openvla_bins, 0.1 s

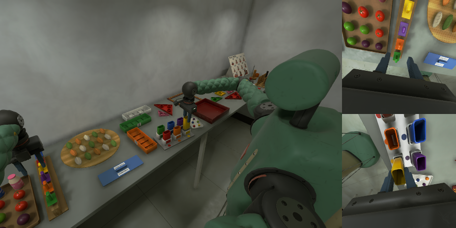R 103 33 1038, -2 85 53, -58 -44 68, 27. L -525 206 614, -2 84 53, 74 -35 57, 46. Base. Camera 1515, 2 -84 -54

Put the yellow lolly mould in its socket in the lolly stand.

128 134 132 128 128 128 50 128 128 128 128 128 128 107 128 128 128
